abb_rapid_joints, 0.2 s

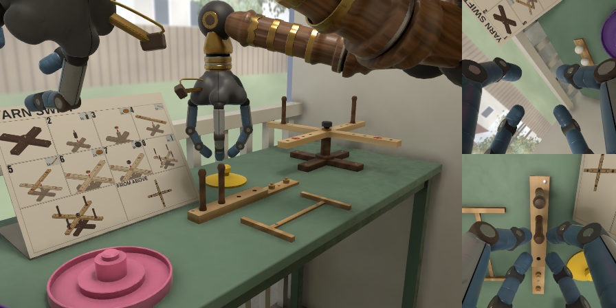R joints -49 11 31 95 -6 -104 68, 567 -41 151, 0 -1 -100, 64 -77 1, 34, tips 0 -27 179, 27 0 179, 0 27 179, -27 0 179. L joints 71 -24 -21 138 34 -80 -42, 504 422 356, 81 0 -58, -57 -14 -81, 70, tips 0 45 179, 45 0 179, 0 -45 179, -45 0 179. Torso joints 632. Base. Camera -20 666 382, 60 -76 -25, -79 -62 0
T_ROB_R: MoveAbsJ [-49.0,10.7,30.8,94.7,-6.1,-103.8,67.6], vmax, fine, tool0;
T_ROB_R: g_MoveTo 33.7;
T_ROB_R: Set_thumb [0.0,-26.7,178.6];
T_ROB_R: Set_index [26.7,0.0,178.8];
T_ROB_R: Set_middle [0.1,26.6,179.1];
T_ROB_R: Set_ring [-26.6,0.1,179.0];
T_ROB_L: MoveAbsJ [71.4,-23.9,-20.6,137.6,34.4,-80.2,-41.7], vmax, fine, tool0;
T_ROB_L: g_MoveTo 69.5;
T_ROB_L: Set_thumb [0.0,44.6,178.9];
T_ROB_L: Set_index [44.7,0.0,179.1];
T_ROB_L: Set_middle [0.0,-44.5,178.8];
T_ROB_L: Set_ring [-44.6,0.0,178.9];
Set_torso [632.0];
Set_base [0.0,0.0,0.0];

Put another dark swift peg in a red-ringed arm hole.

T_ROB_R: MoveAbsJ [-49.0,10.4,30.7,94.0,-5.8,-102.8,67.7], vmax, fine, tool0;
T_ROB_R: g_MoveTo 33.4;
T_ROB_R: Set_thumb [0.0,-26.2,178.6];
T_ROB_R: Set_index [26.8,0.0,178.8];
T_ROB_R: Set_middle [0.1,26.7,179.0];
T_ROB_R: Set_ring [-26.0,0.1,178.9];
T_ROB_L: MoveAbsJ [71.4,-23.9,-20.6,137.6,34.5,-80.3,-41.7], vmax, fine, tool0;
T_ROB_L: g_MoveTo 69.8;
T_ROB_L: Set_thumb [0.0,45.1,179.5];
T_ROB_L: Set_index [44.5,0.0,179.2];
T_ROB_L: Set_middle [0.0,-44.9,179.3];
T_ROB_L: Set_ring [-44.9,0.0,179.3];
Set_base [0.0,0.1,0.0];
